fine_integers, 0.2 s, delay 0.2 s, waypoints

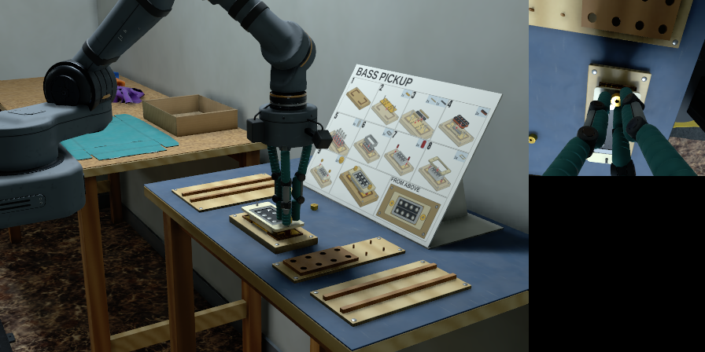R 480 -198 55, 0 0 -100, -61 -79 0, 15. Base. Camera -88 -1172 493, 45 84 -31, 88 -47 -1
48046,-19809,5545,-29720,10128,9,1492,0,0,0

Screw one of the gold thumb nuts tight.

48075,-19860,5525,-29743,10071,4,2106,-12,-34,-5
